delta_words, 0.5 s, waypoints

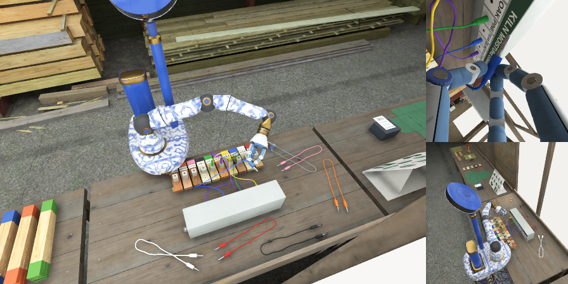R 167 906 612, -39 49 -78, 6 -83 -55, 6, tips 0 -22 146, 7 1 148, -3 1 145. Base. Camera 1092, -2 77 64, 100 3 0

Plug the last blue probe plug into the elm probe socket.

R left 7 up 13 away 39 tipaway 9 ccw 23 tipleft 23 open 11t500519491i472487479m522488483
